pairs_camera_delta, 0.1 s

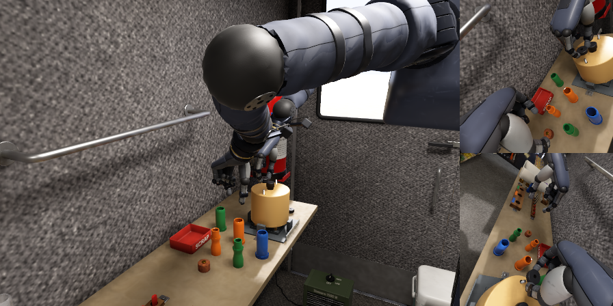R 107 76 1016, 1 96 27, -74 19 -64, 11, tips 15 29 124, 15 65 125, 7 45 63, -10 43 56, -22 42 51. L 14 105 830, 1 96 27, 52 23 -83, 29, tips 15 -17 124, 15 -77 125, 6 -44 74, -10 -40 66, -21 -39 60. Base. Camera 1305, -2 -96 -27

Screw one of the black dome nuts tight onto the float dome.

R: position x=+0 y=+2 z=+1 rotation rx=+0.0 ry=+0.1 rz=+0.0 grip=-11 thumb thumb_x=+1 thumb_y=+15 thumb_z=-4 index index_x=+2 index_y=-14 index_z=-5 ring ring_x=+0 ring_y=+0 ring_z=+0 little little_x=+1 little_y=+0 little_z=+1 | L: position x=+0 y=+0 z=+0 grip=+1 thumb thumb_x=+0 thumb_y=+0 thumb_z=+0 index index_x=+0 index_y=+0 index_z=+0 middle middle_x=+0 middle_y=+0 middle_z=+0 ring ring_x=+0 ring_y=+0 ring_z=+0 little little_x=+0 little_y=+0 little_z=+0 | base forward=+0 left=+0 turn_left=+0.0
